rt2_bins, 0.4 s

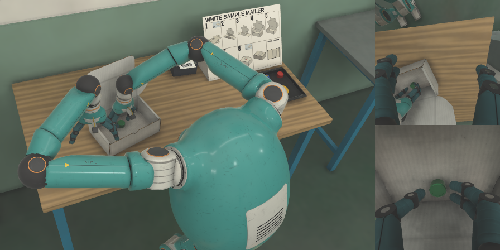R 508 74 838, 15 0 -99, 1 100 0, 40, tips 0 -29 145, 12 28 146, -12 28 147. L 355 278 1021, -1 0 -100, 41 91 0, 126, tips 0 76 146, 12 -74 147, -12 -74 147. Base. Camera -476 669 2123, 47 -47 -75, -62 -78 10

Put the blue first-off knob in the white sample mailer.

0 121 128 170 128 128 128 173 128 128 128 128 128 128 128 128 128 128 128 128 128 128 128 0 128 128 128 128 128 128 128 128 128 128 128 128
